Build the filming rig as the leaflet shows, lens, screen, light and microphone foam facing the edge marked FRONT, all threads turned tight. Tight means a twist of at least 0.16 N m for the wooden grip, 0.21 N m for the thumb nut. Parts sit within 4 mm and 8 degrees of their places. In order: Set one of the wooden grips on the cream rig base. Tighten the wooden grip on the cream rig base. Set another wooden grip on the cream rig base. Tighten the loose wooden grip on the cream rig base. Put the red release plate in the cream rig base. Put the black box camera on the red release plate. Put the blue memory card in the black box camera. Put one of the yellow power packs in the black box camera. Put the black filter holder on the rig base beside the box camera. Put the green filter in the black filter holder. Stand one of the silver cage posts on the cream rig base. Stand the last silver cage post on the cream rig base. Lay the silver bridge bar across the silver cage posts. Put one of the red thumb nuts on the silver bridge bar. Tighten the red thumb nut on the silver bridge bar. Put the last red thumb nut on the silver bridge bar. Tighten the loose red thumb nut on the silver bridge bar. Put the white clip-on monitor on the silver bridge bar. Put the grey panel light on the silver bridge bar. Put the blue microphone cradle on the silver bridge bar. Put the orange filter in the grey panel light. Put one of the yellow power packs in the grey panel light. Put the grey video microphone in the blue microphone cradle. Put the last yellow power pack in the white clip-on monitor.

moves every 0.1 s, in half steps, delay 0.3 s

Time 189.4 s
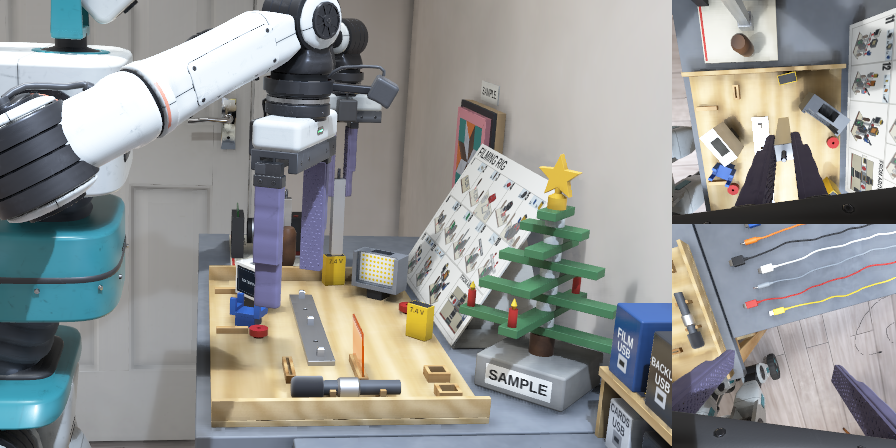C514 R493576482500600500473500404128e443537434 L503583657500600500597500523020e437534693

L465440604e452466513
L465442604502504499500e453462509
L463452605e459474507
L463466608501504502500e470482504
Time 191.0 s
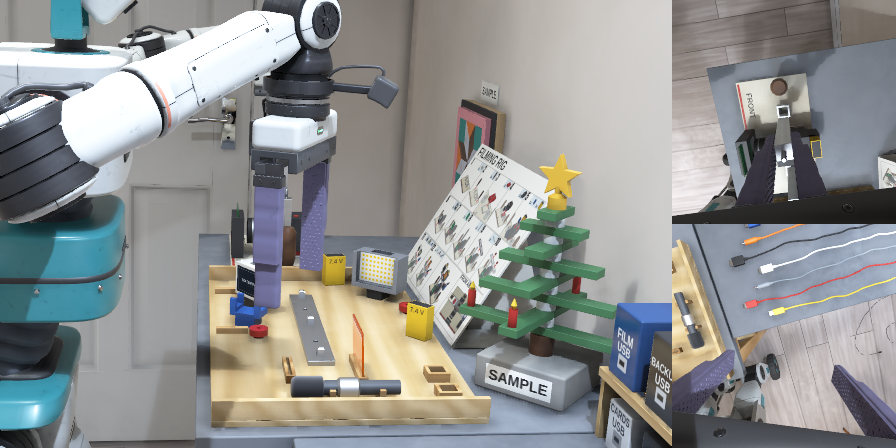C514 R493576482500600500473500404128e443537434 L476591736500600500599500513020e410537703

L500504500
L500502500
hold
hold
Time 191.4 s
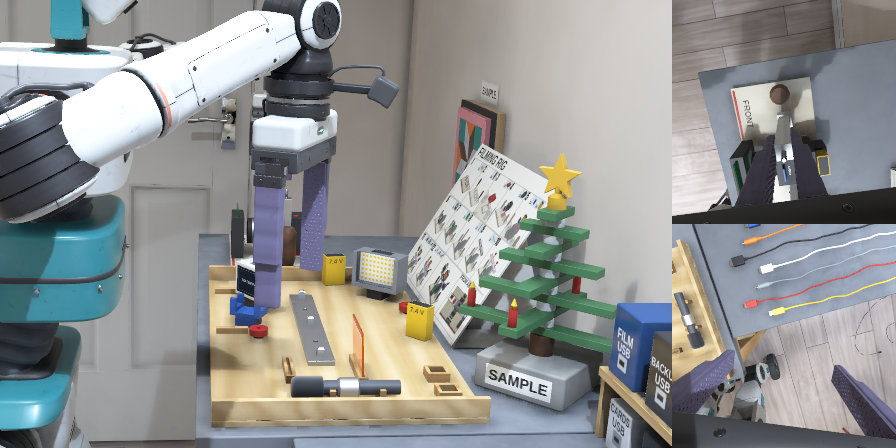C514 R493576482500600500473500404128e443537434 L476598737500600500599500513020e409539703

hold
L502500499
L502502499
L502506499499500498500
L500508500
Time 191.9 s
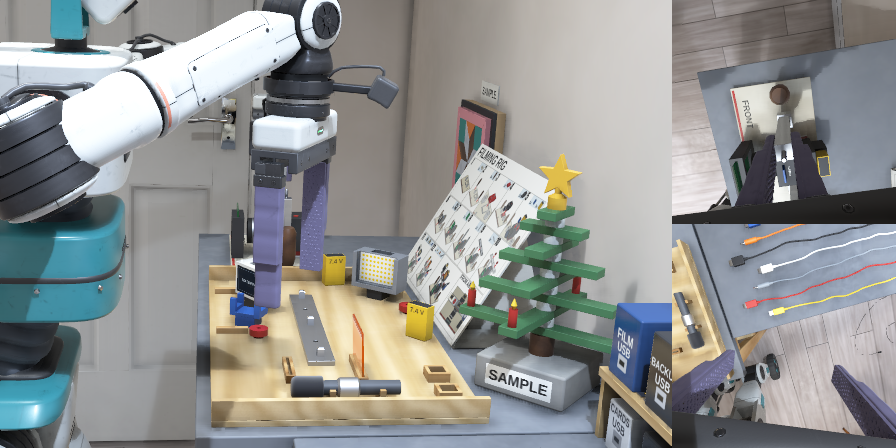C514 R493576482500600500473500404128e443537434 L476598737500600500599500513020e409539703

L500510500
L499510498
L499510498
L500510500
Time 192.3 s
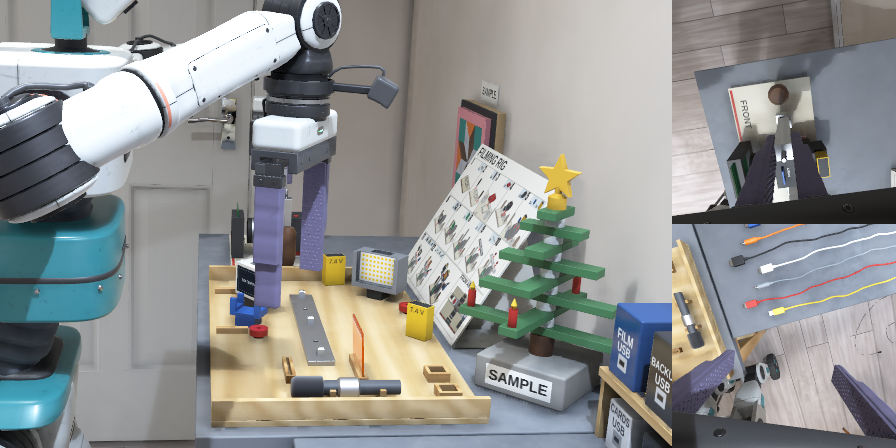C514 R493576482500600500473500404128e443537434 L476600737501600499599500513020e409540703

L500510500
L500510500
L500510500
L500510500
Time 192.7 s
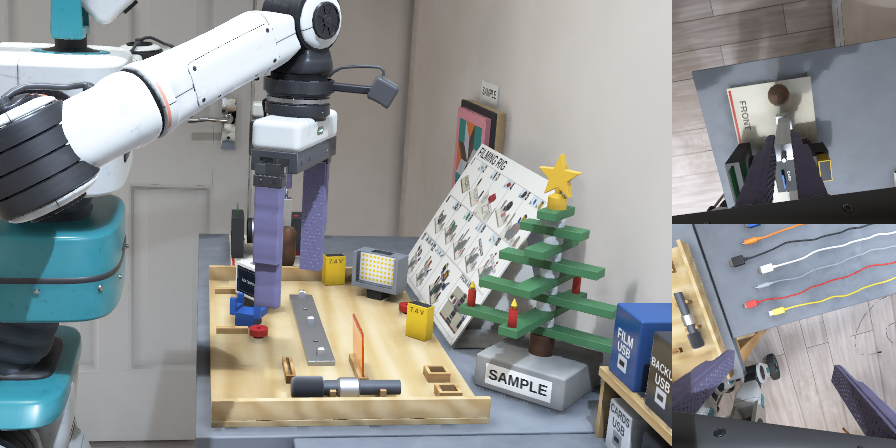C514 R493576482500600500473500404128e443537434 L476603737500600499599500513020e409540703

L502510499
L500508497
L499508498
L500510500
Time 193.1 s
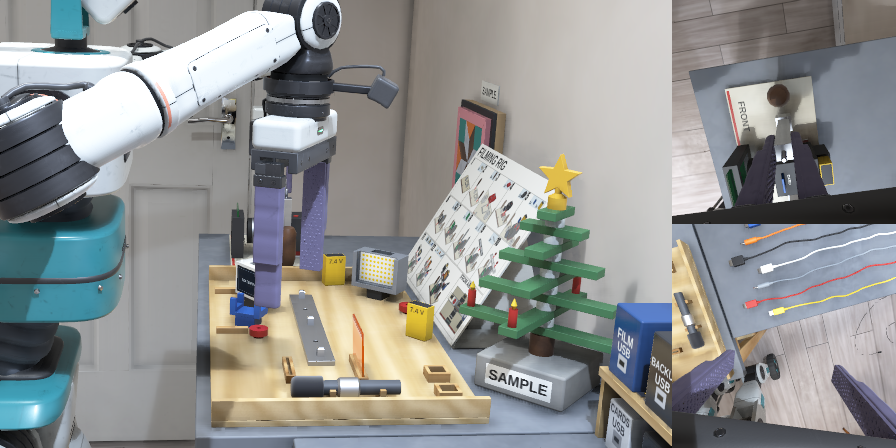C514 R493576482500600500473500404128e443537434 L476605737500600499599500513020e409541703

L500508500
hold
hold
hold
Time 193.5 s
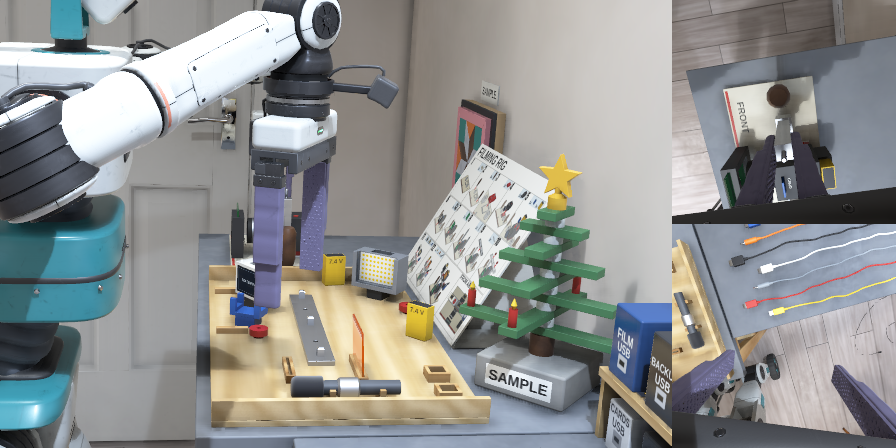C514 R493576482500600500473500404128e443537434 L476607737500600499599500513020e409541703

L500500500
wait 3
L500502500500500500515
hold
L502504499
hold
hold
L500500500
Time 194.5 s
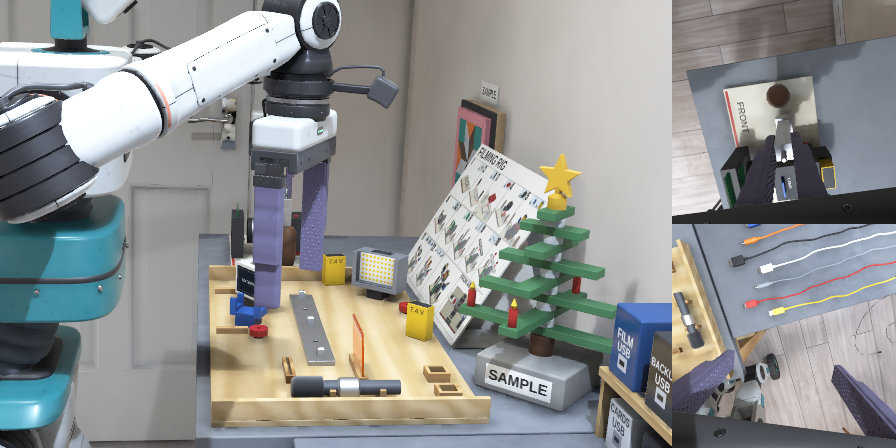C514 R493576482500600500473500404128e443537434 L476607737500600500599500513020e409541703

hold
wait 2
L500476500
L500450500
L501426494
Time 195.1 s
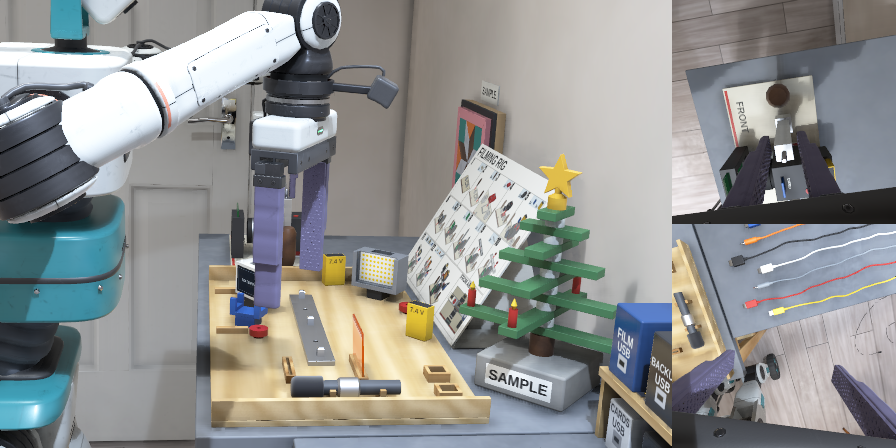C514 R493576482500600500473500404128e443537434 L476607737500600499599500513035e409541703

L502416486500500500528
L505430468
L509456444
L512478419
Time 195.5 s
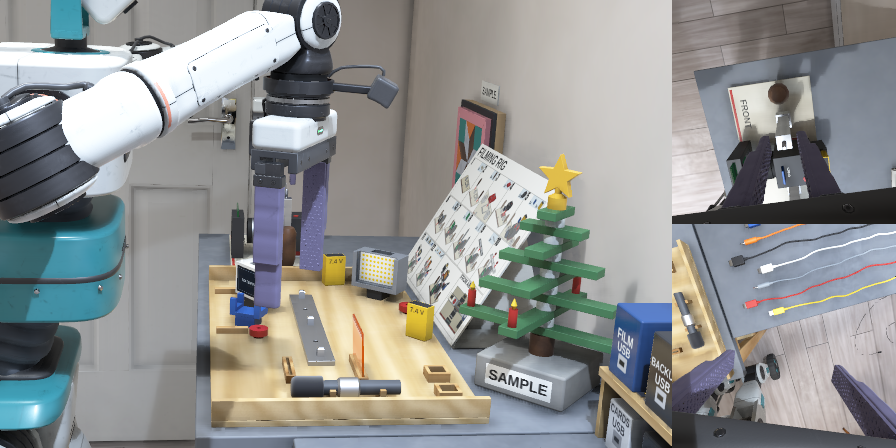C514 R493576482500600500473500404128e443537434 L476595736501600499599499513035e409538703

L517492400
L519498388
L519502383498498501500e506490498
L518506381
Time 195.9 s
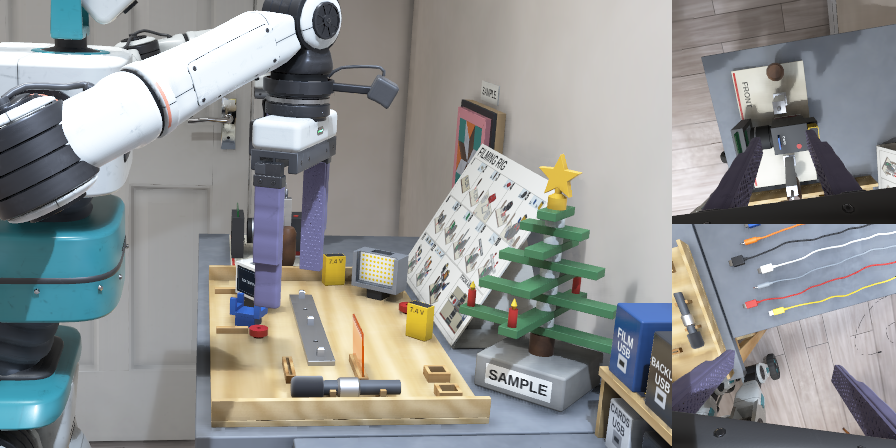C514 R493576482500600500473500404128e443537434 L478586722501600500599499513063e407538703

L519510383
L519518383
L519524383
L518530384
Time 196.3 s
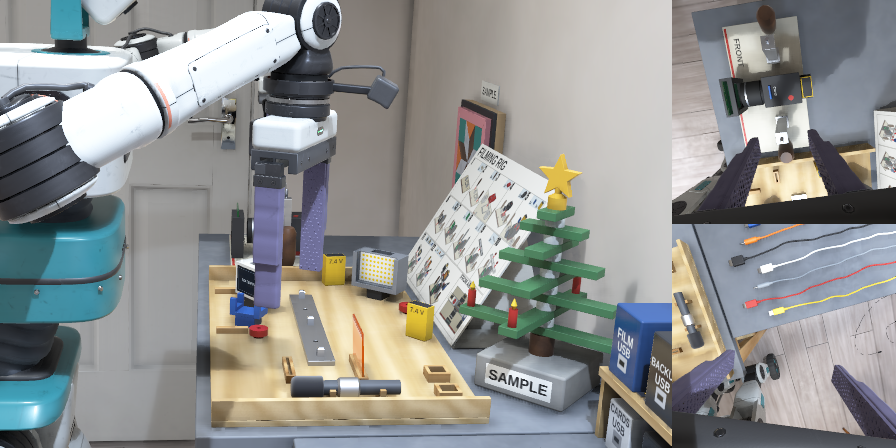C514 R493576482500600500473500404128e443537434 L482587697500600501599499514063e410536702

L519532385
L521532384e556480481
L521532384
L519532385
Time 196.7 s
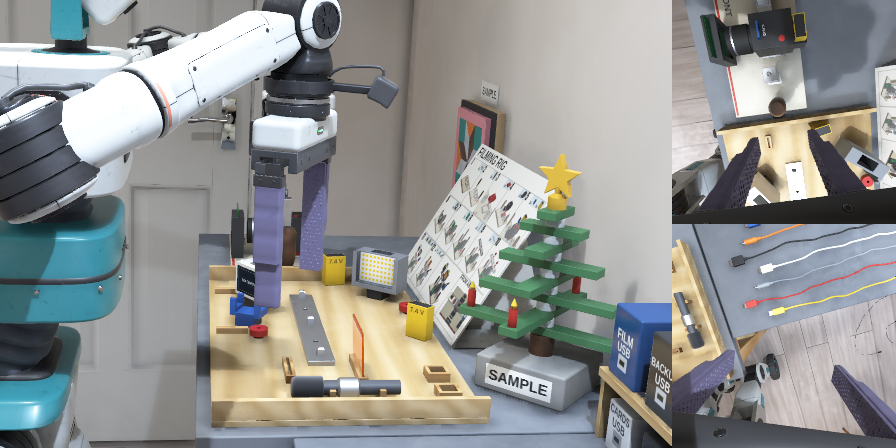C514 R493576482500600500473500404128e443537434 L486592671500600501599500514063e419534700

L519534385
L519532385
L519534388
L518540397e573498445
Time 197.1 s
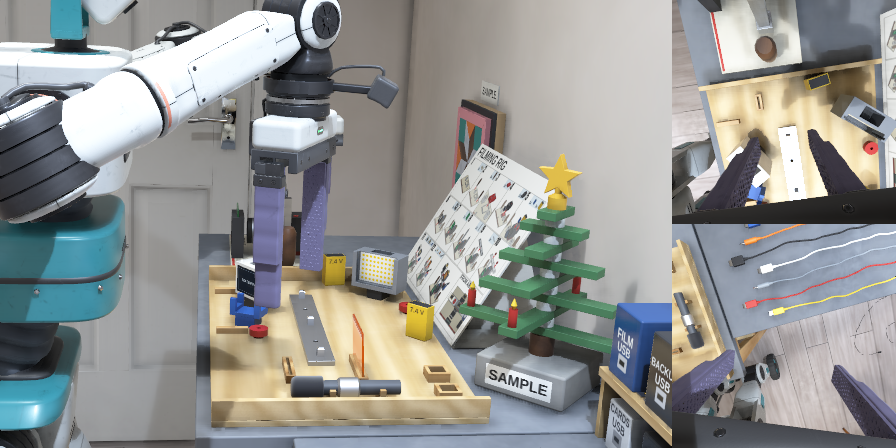C514 R493576482500600500473500404128e443537434 L490599646500600501599500514063e435531693

L517548405499498498500e568504444
L515562422e559518449
L511572440e546530458
L508564458e532528470
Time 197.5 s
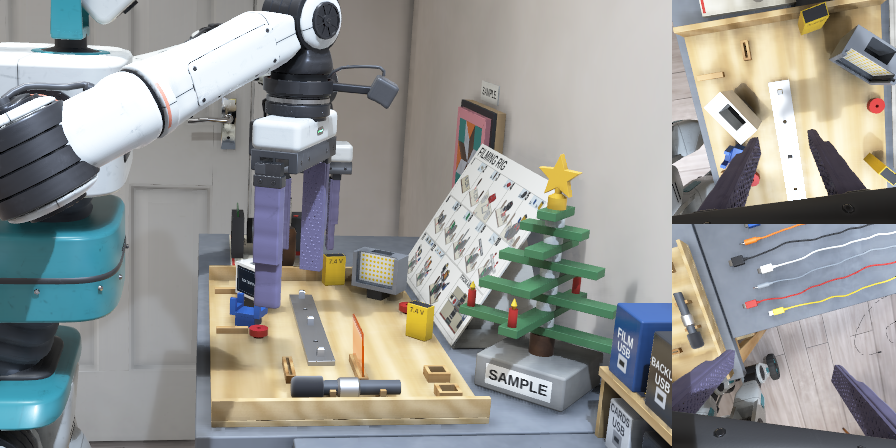C514 R493576482500600500473500404128e443537434 L494607623500600501599500514063e452531681

L505548471
L503528485
L502514496
L500506500
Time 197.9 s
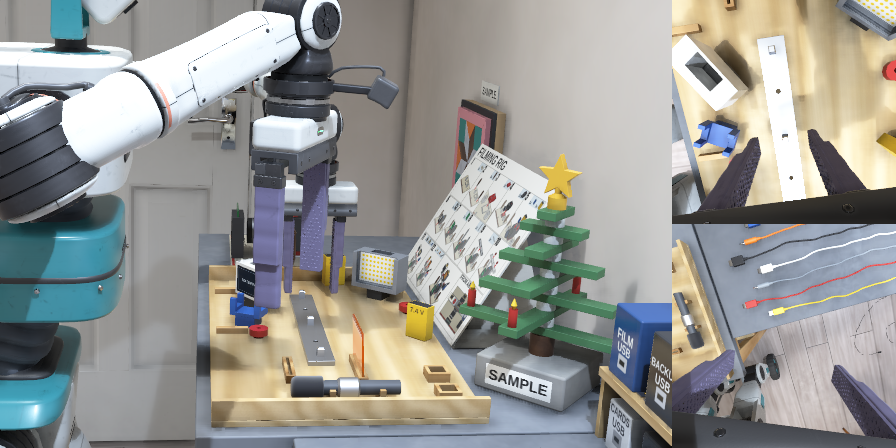C514 R493576482500600500473500404128e443537434 L496621611500600501599500515063e460536673

L500504500
hold
hold
hold
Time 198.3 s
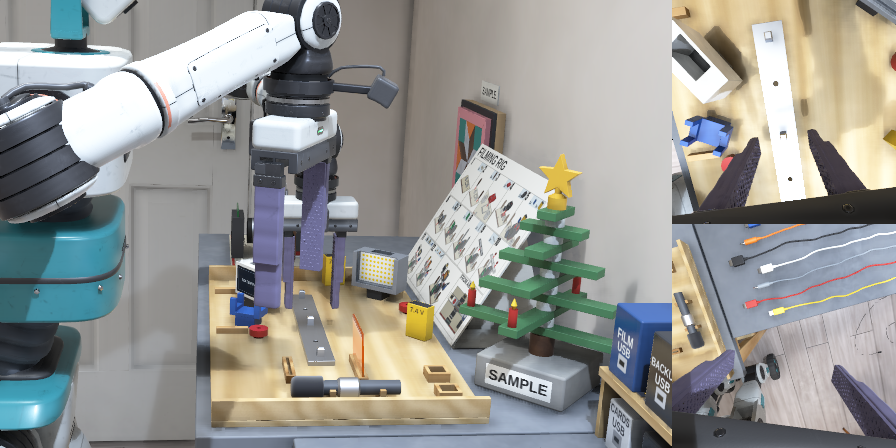C514 R493576482500600500473500404128e443537434 L497624609501600500599499515063e461538673

L498512501
L498526501501502502500
L500532503
L500530500
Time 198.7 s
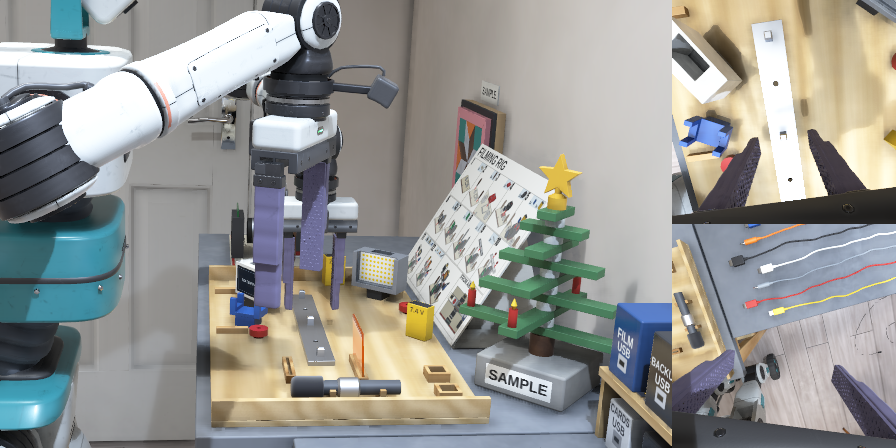C514 R493576482500600500473500404128e443537434 L496625609501600500599499515063e461538673

L500526500
L500518500
L500510500
hold
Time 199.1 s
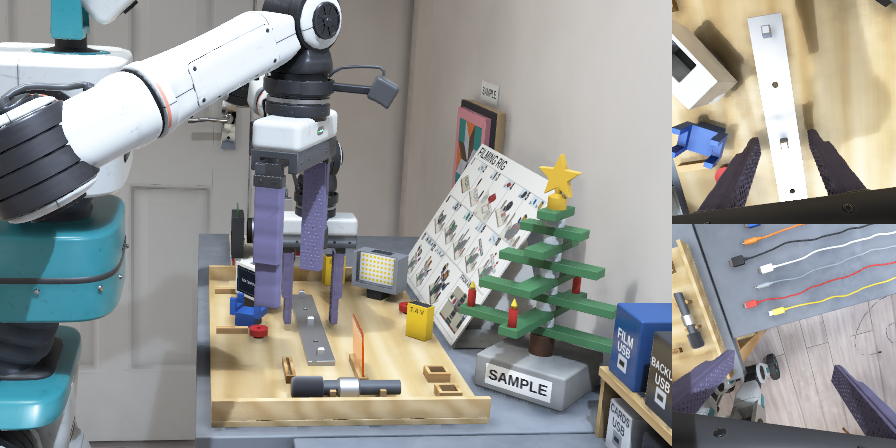C514 R493576482500600500473500404128e443537434 L496631610500600501599500514063e462541672

hold
L500500500500500500463
hold
hold
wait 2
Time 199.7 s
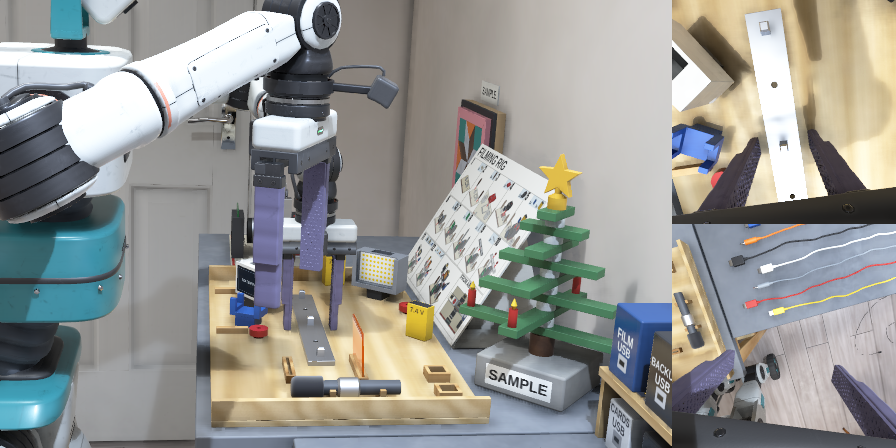C514 R493576482500600500473500404128e443537434 L496633610500600501599500514063e462542672

hold
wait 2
L498476501
L500450503
L500422510
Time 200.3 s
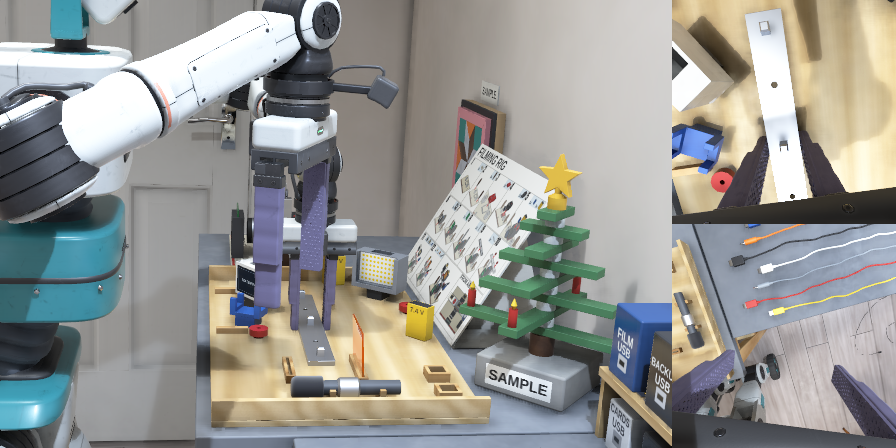C514 R493576482500600500473500404128e443537434 L496633610500600501599500514040e462542672

L496402521
L493398536e464450531
L491404553e454456539
L489420573e442470549
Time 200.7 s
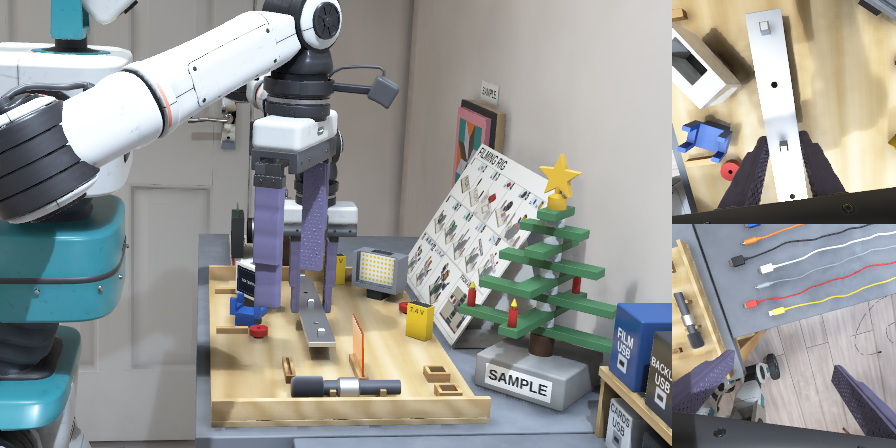C514 R493576482500600500473500404128e443537434 L496621611500600501599500514040e458535675

L485434591e431480555
L483442600
L482446603
L483452605
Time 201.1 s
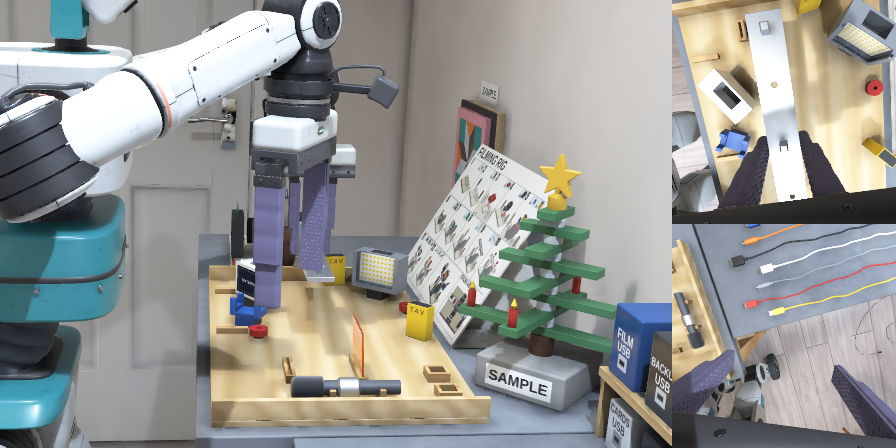C514 R493576482500600500473500404128e443537434 L494602625500600500599500514040e446528686

L483456608
L483466610500500500500
L482478613
L481488615e441514522
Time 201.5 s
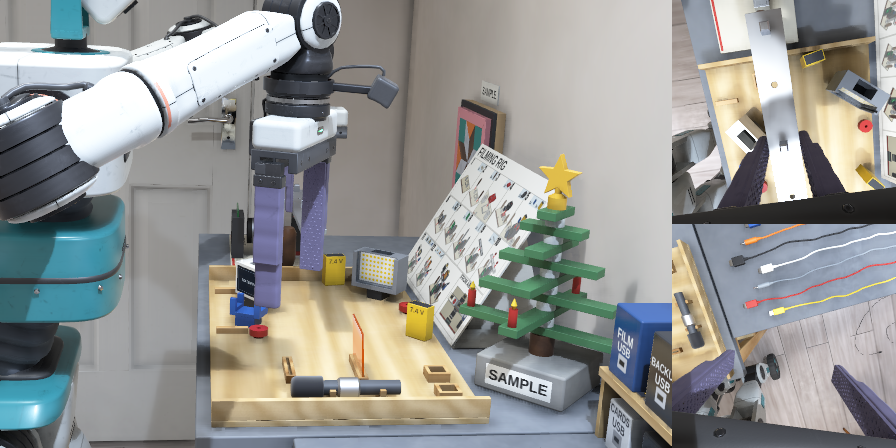C514 R493576482500600500473500404128e443537434 L490590648500600500599500513040e430529696

L482496616e445516518
L481500617e454516513
L481500617
L482498616503500500500
